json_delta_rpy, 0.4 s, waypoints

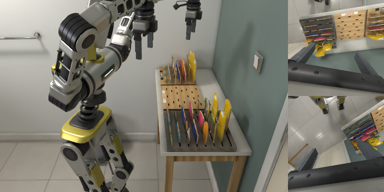R 279 0 558, 0 0 -100, 0 100 0, 110. L 370 424 498, 0 0 -100, 0 100 0, 110. Base. Camera 605 -846 927, -31 79 -54, 93 36 -1

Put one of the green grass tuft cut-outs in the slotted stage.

{"right": {"position": {"x": -0.2, "y": 0.6, "z": 0.0}, "rotation": {"roll": -0.1, "pitch": 0.0, "yaw": 0.0}}, "left": {"position": {"x": -0.2, "y": 0.6, "z": 0.0}, "rotation": {"roll": -0.1, "pitch": -0.1, "yaw": 0.0}}, "base": {"forward": 0.0, "left": 0.0, "turn_left": -7.0}}
